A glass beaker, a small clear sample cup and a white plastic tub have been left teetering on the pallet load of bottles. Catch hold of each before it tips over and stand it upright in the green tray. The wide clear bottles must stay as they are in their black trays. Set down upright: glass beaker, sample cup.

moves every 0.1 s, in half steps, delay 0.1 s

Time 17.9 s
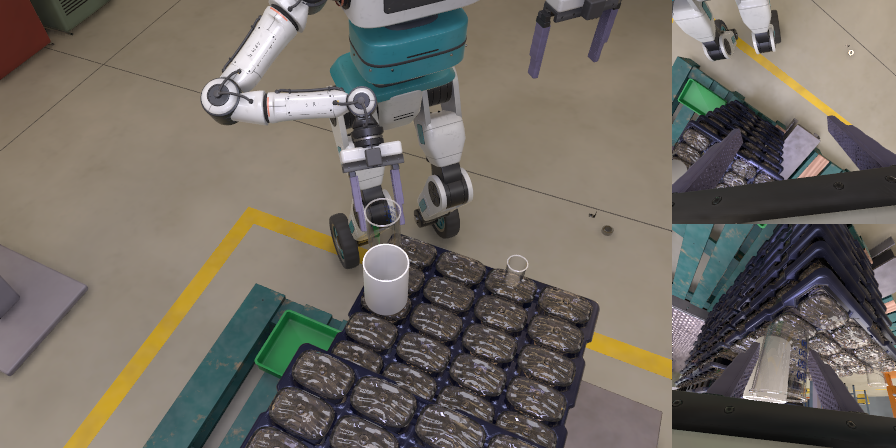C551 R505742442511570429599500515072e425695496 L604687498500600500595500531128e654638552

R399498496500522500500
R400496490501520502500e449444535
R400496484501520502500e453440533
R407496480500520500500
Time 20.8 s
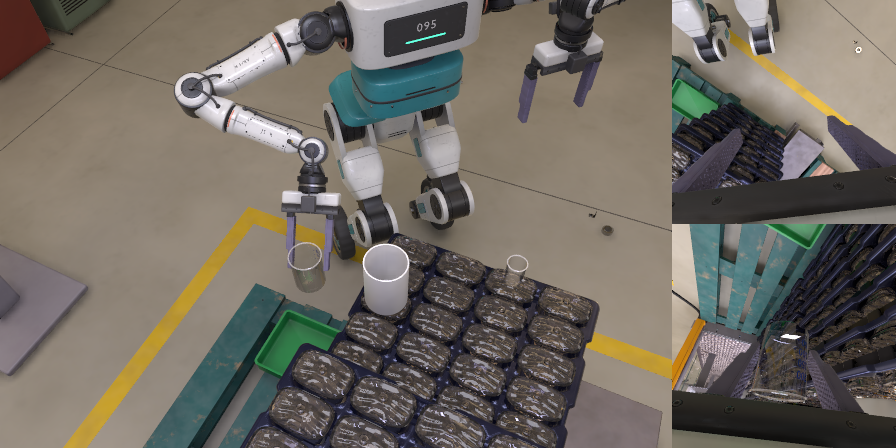C551 R465773436490570429599500486072e405705512 L604718499500600500595500531128e654670551

R500534500e500536500 L500534500e500536500
R500534500e500536500 L500534500e500536500
R500538500e500536500 L500538500e500536500
R500536500e500536500 L500538500e500536500
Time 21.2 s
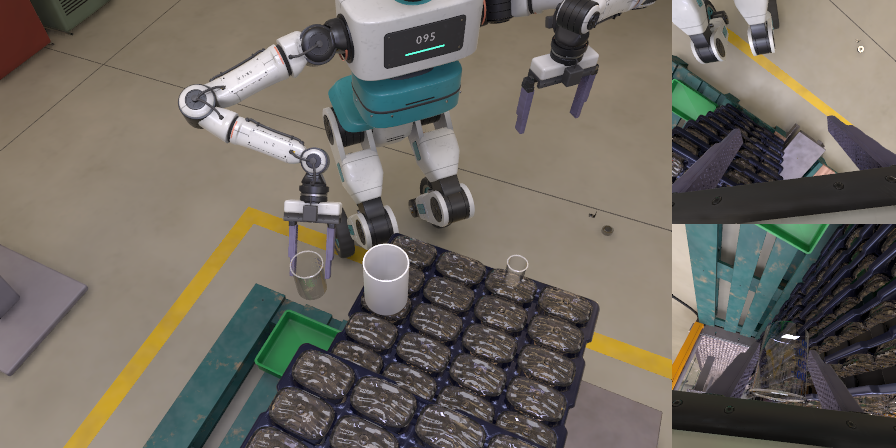C551 R465781436490570429599500486072e405713512 L604726499500600500595500531128e654678551

R500534500e498536501 L500534500e500536500
R500536500e498538501 L500536500e500538500
R500538500e500538500 L500540500e500540500
R500538500e500538500 L500540500e500538500
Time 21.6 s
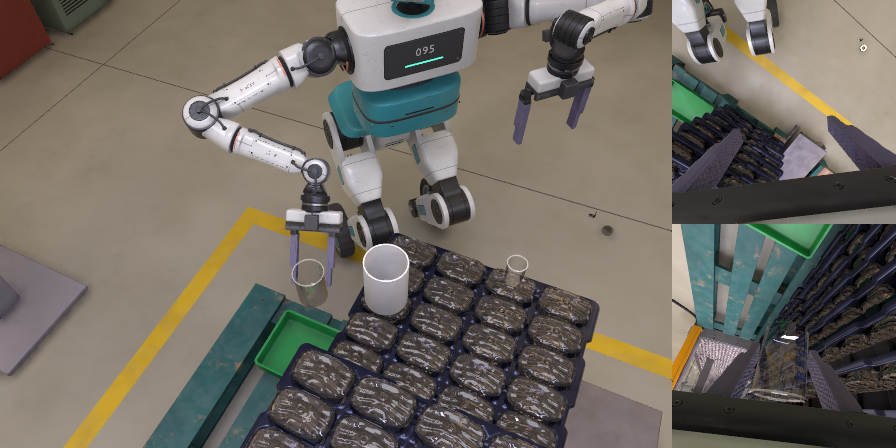C551 R465788436490570429599500486072e405720512 L604734499500600500595500531128e654684551

R500536500e500538500 L500536500e500536500
R500536500e500536500 L500536500e500536500
R501534502e500536500 L500536500e500536500
R500528500e498534501 L500530500e498534501
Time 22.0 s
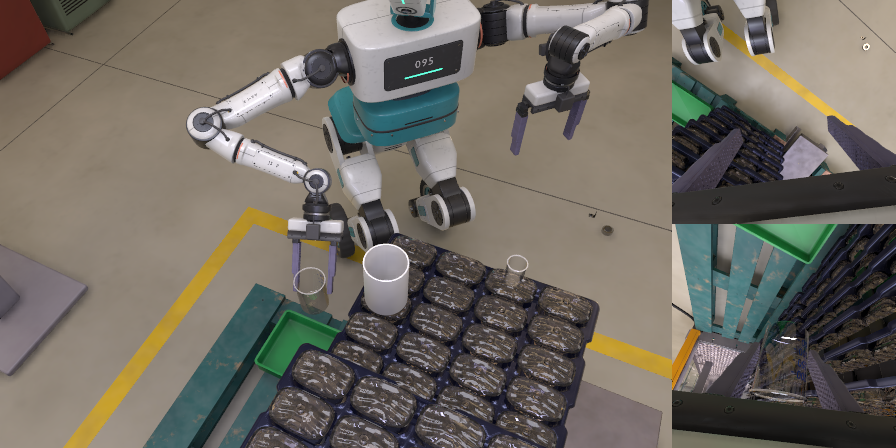C551 R465796436490570429599500486072e405728512 L604742498500600500595500531128e654693551

R500520500e499528502 L500520500e498528501
R500510500 L500510500e498514499
hold
hold
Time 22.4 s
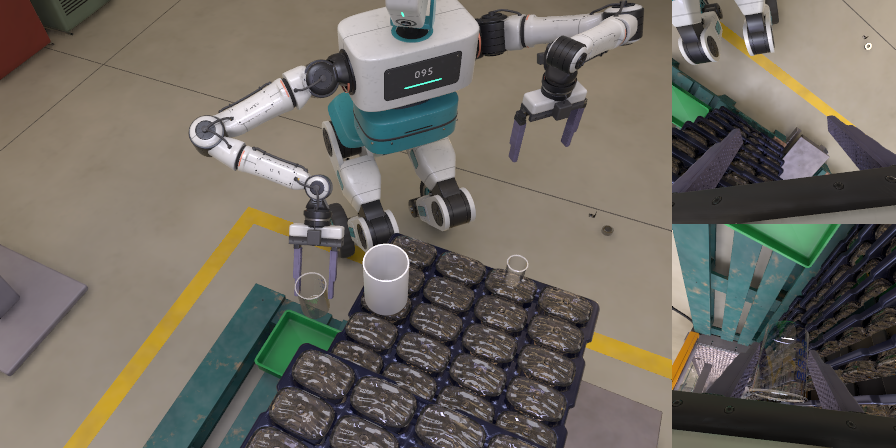C551 R465801436490570429599500486072e404734512 L604747498500600500595500531128e654698551

hold
hold
R496520507500502500500
R490542517500504500500
R484562525500506500500
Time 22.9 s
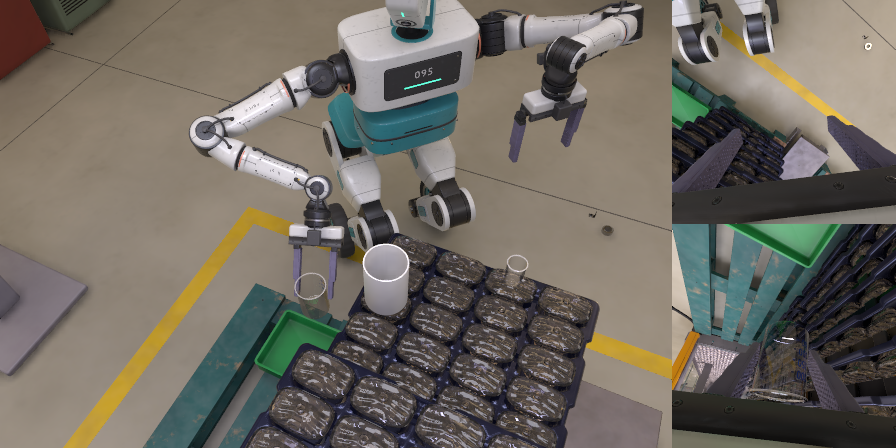C551 R464803437490570429599500486072e404734512 L604747498500600500595500531128e654698551

R479578531500508500500
R476586533500510500500
R477588537500510500500
R477588537500510500500
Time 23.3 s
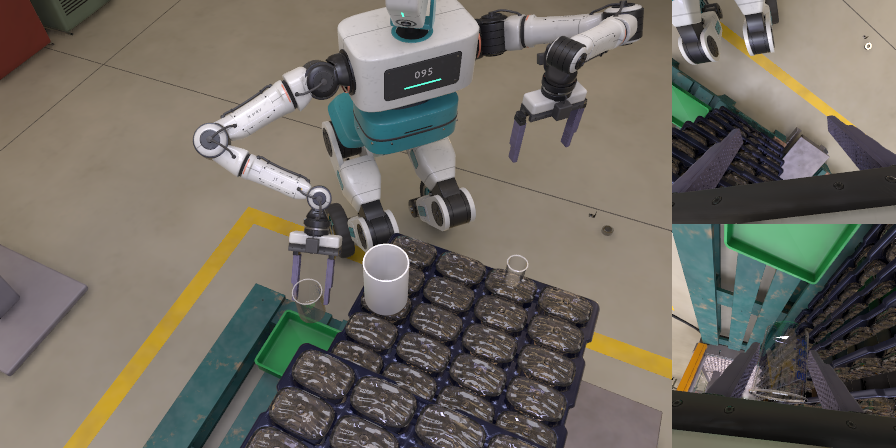C551 R460819443486570430598500480072e405740513 L604747498500600500595500531128e654698551

R476588535500510500500
R476588535500510500500e515542502
R477590537500510500500e517542502
R476588535502510499500
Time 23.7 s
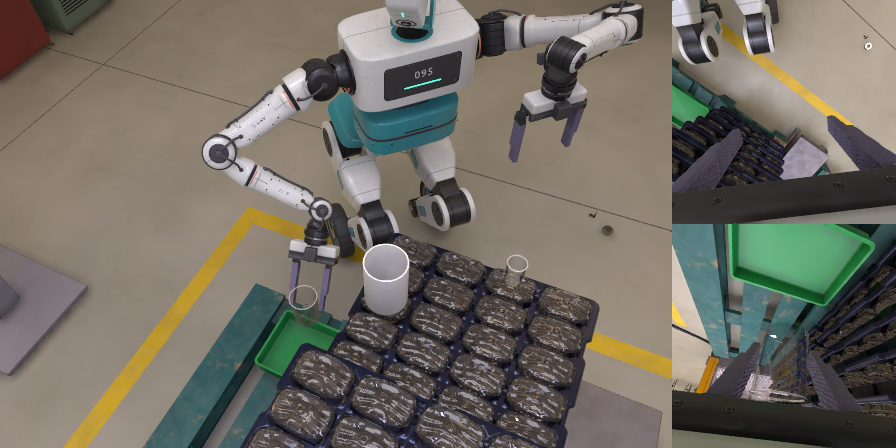C551 R455839451481569431596500473072e408749514 L604747498500600500595500531128e654698551

R477588537502510499500
R477588537500510500500
R476588535500510500500
R478582533502508501500
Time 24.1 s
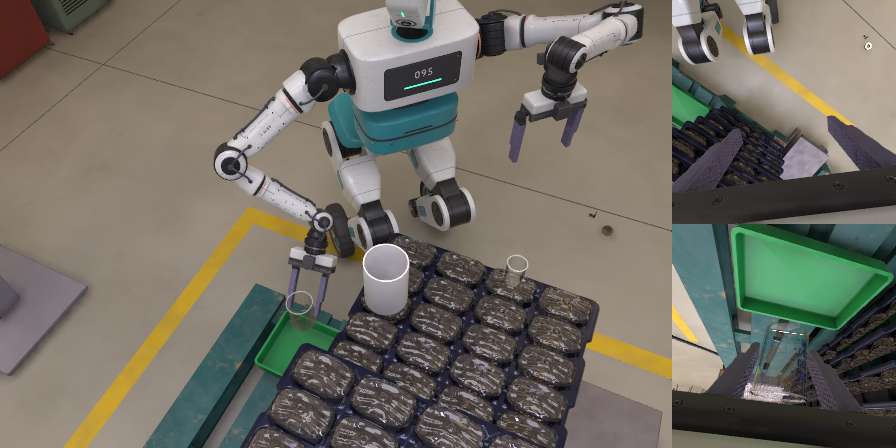C551 R450858459475570432594499465072e413760516 L604747498500600500595500531128e654698551

R480574532502508499500
R486558525500506500500e523532508
R490538517500504500500
R496518507
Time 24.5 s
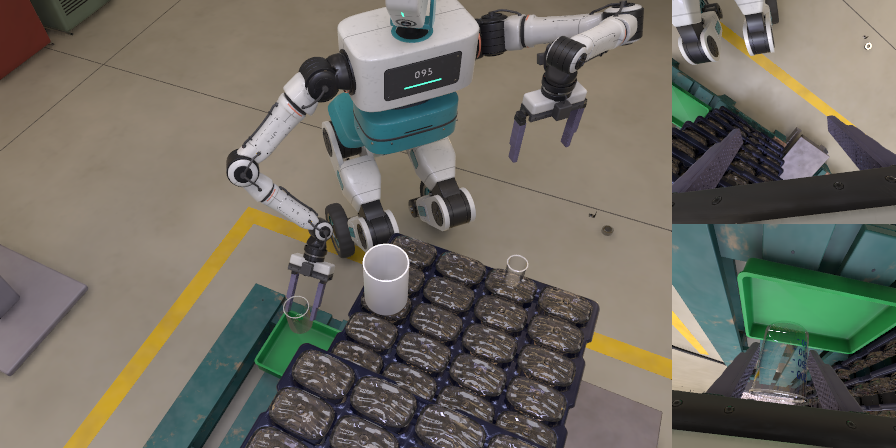C551 R446876466471570434592500460072e419771519 L604747498500600500595500531128e654698551

hold
hold
hold
hold
hold
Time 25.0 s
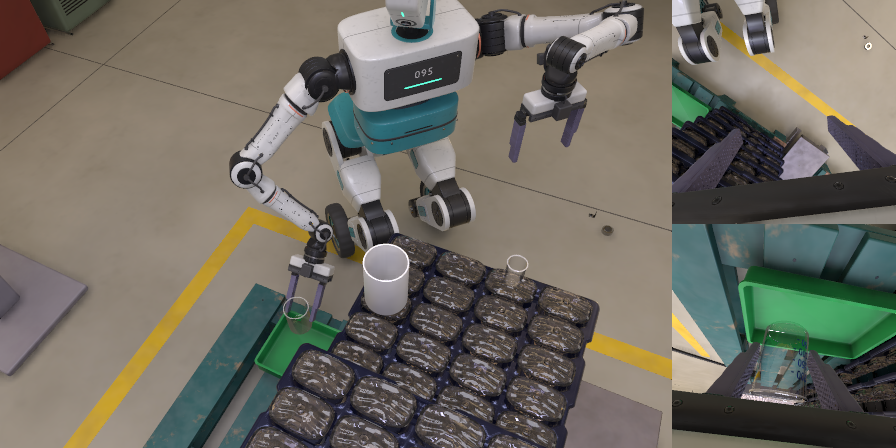C551 R445877466471570435591500459072e419771520 L604747498500600500595500531128e654698551

R498520492
R494542487
R494562485
R496572486
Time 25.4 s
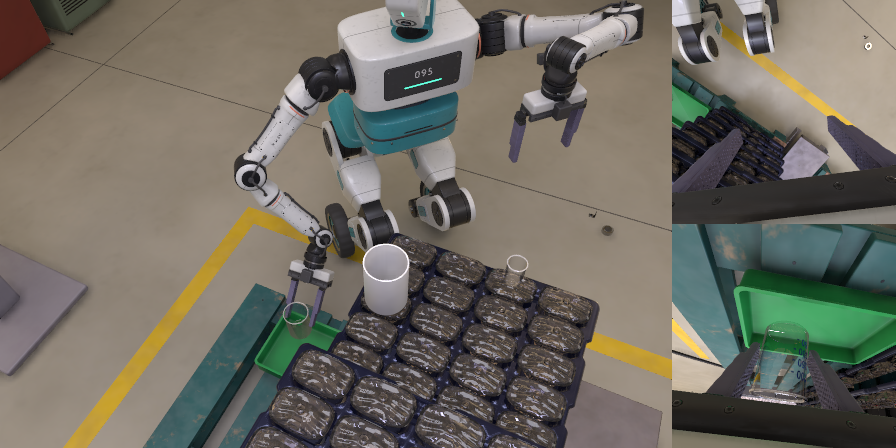C551 R444886464471570434591500459072e424776520 L604747498500600500595500531128e654698551

R498568492
R499554498
R501536502e531522500
R501522502
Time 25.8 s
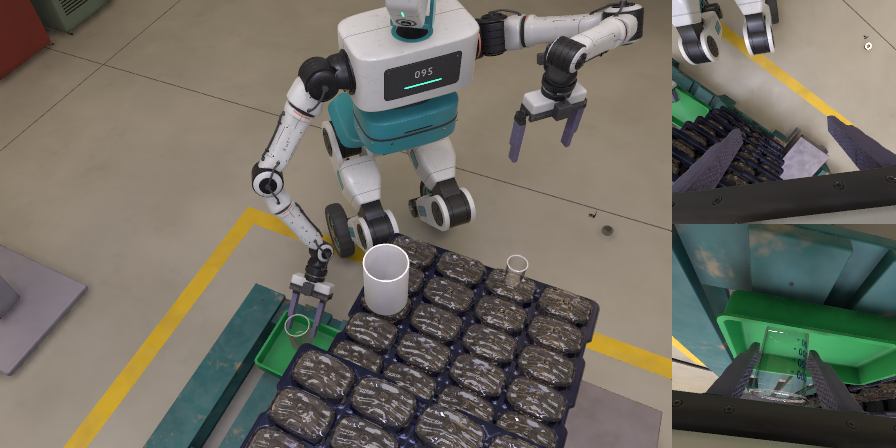C551 R444898463471570435591500459072e433784521 L604747498500600500595500531128e654698551

R500510500
hold
hold
R499502502500500500524
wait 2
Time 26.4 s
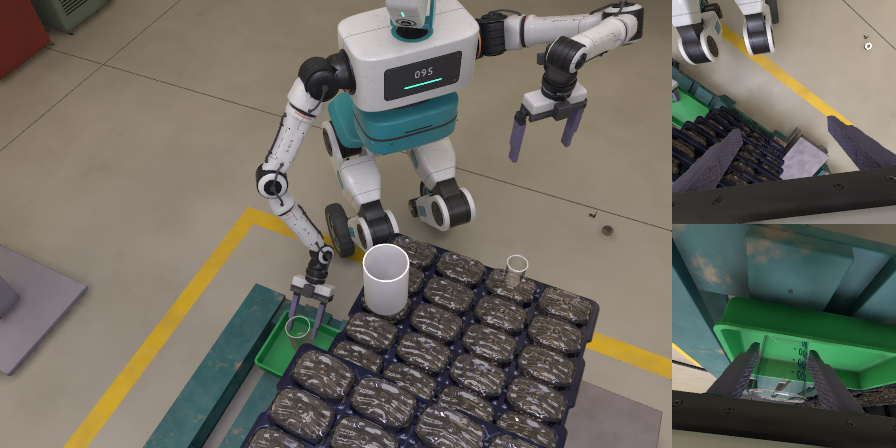C551 R444899463471570434591500459072e435784521 L604747498500600500595500531128e654698551

R500502500
hold
hold
hold
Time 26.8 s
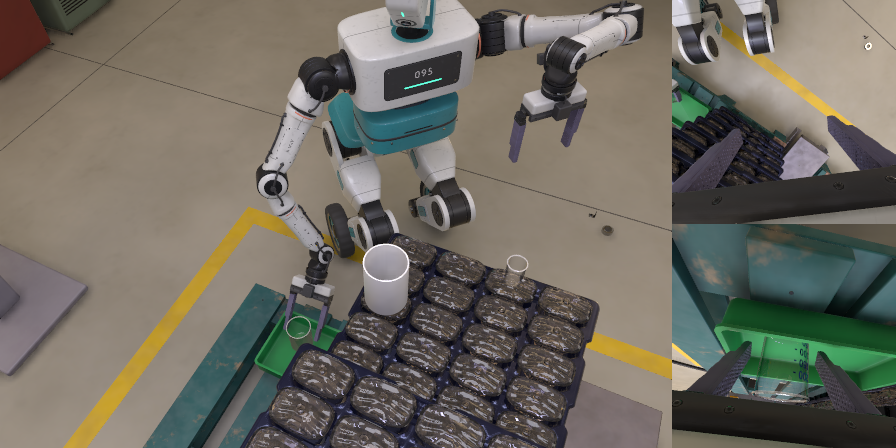C551 R444900463471570435591500459096e435785521 L604747498500600500595500531128e654698551

hold
R506482515
R515464533
R519450549
R523442556
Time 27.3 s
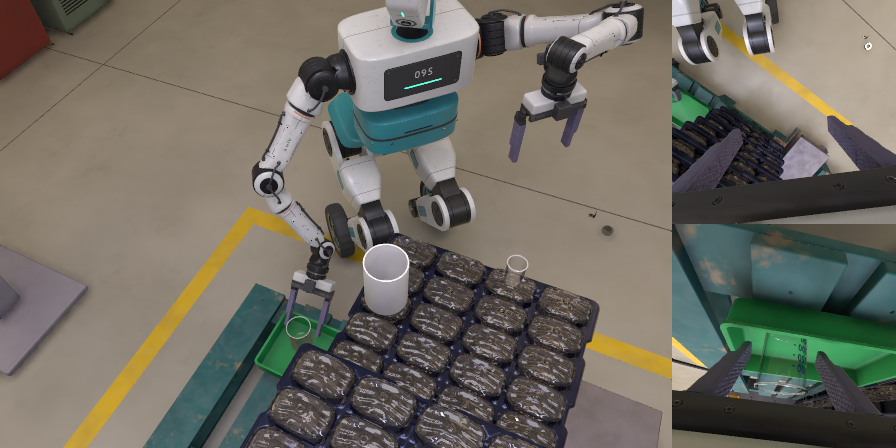C551 R446896467471570435591500459096e431783522 L604747498500600500595500531128e654698551

R525436560e465476508
R522444552
R512468530
R505490509
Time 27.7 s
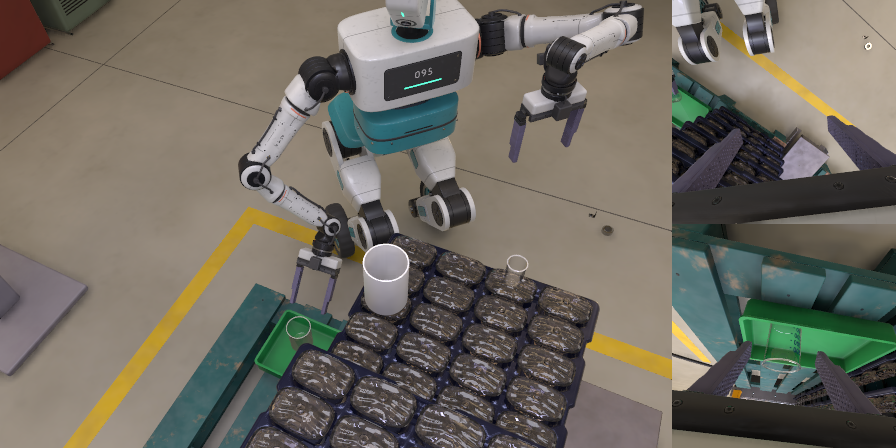C551 R451883479471570435591500459096e423777524 L604747498500600500595500531128e654698551

hold
hold
hold
R504478491502498499482
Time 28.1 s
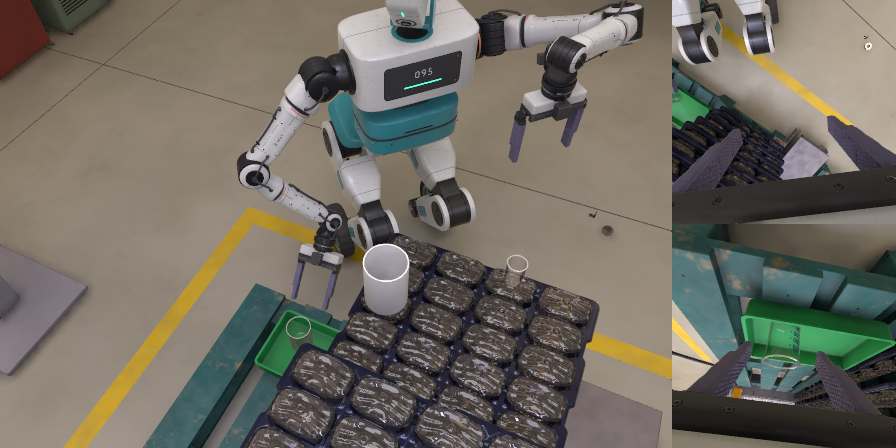C551 R451882480471570435591500459096e423777525 L604747498500600500595500531128e654698551

R509454481502496499500
R514432467502494499500
R519418462504492499500
R520408457506490498500e466440468
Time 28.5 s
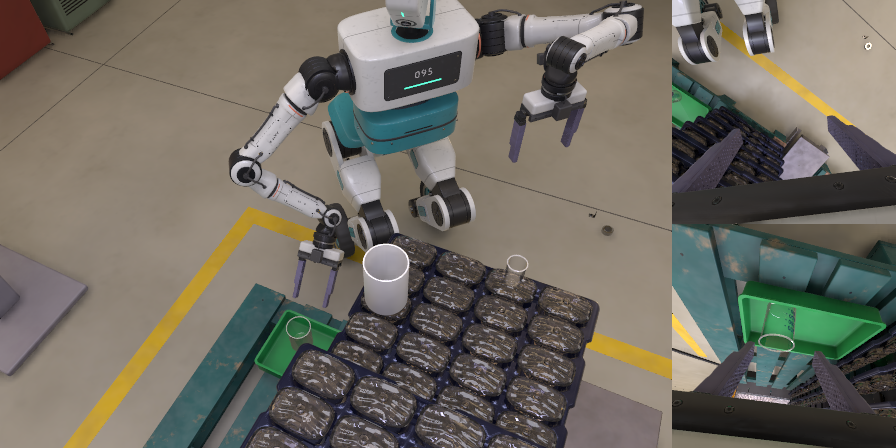C551 R454870475474571435593500462079e418772522 L604747498500600500595500531128e654698551

R520408457506490498500e469438469
R520406457504490499500e473440476
R521406457504490499500
R521406457504490499500
